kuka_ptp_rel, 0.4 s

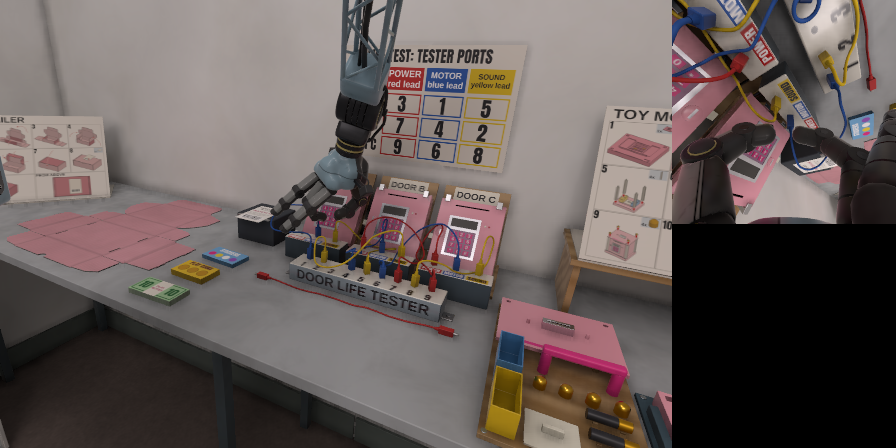R joints -20 65 38 81 -28 35 -135, 600 624 113, -10 32 -94, -97 -24 3, 20, tips 0 -23 158, 30 125 157, 0 21 160, -30 124 157. Torso joints 590. Base. Camera 375 -188 402, 27 90 -34, 96 -27 5

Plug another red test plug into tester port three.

PTP_REL {A1 -5.14, A2 -2.30, A3 -3.45, A4 -4.95, A5 -1.08, A6 10.46, A7 3.34}
GRIP(19.8)
